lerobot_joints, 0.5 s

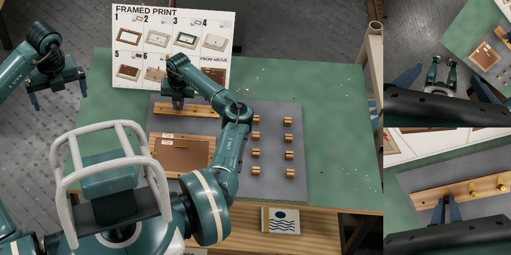R joints 79 42 -86 58 -96 83 -137, 582 -355 45, 0 0 -100, -45 -89 0, 10. L joints 123 12 -79 71 -62 115 -111, 416 28 441, 0 0 -100, 0 -100 0, 110. Torso joints 424. Base. Camera -490 67 1484, 54 -24 -80, -38 -93 2
{"right_j1.pos": 78.8, "right_j2.pos": 41.5, "right_j3.pos": -85.8, "right_j4.pos": 58.0, "right_j5.pos": -95.6, "right_j6.pos": 82.7, "right_j7.pos": -136.9, "right_grip.pos": 10, "left_j1.pos": 123.3, "left_j2.pos": 11.6, "left_j3.pos": -78.8, "left_j4.pos": 71.3, "left_j5.pos": -62.1, "left_j6.pos": 115.4, "left_j7.pos": -110.6, "left_grip.pos": 100, "t1.pos": 424.3, "forward.pos": 0.0, "left.pos": 0.0, "turn_left.pos": 0.0}

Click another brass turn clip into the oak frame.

{"right_j1.pos": 80.1, "right_j2.pos": 53.2, "right_j3.pos": -85.2, "right_j4.pos": 84.5, "right_j5.pos": -95.7, "right_j6.pos": 86.3, "right_j7.pos": -122.3, "right_grip.pos": 0, "left_j1.pos": 123.3, "left_j2.pos": 11.6, "left_j3.pos": -78.8, "left_j4.pos": 71.3, "left_j5.pos": -62.1, "left_j6.pos": 115.4, "left_j7.pos": -110.6, "left_grip.pos": 100, "t1.pos": 424.3, "forward.pos": -0.1, "left.pos": 0.1, "turn_left.pos": 0.0}
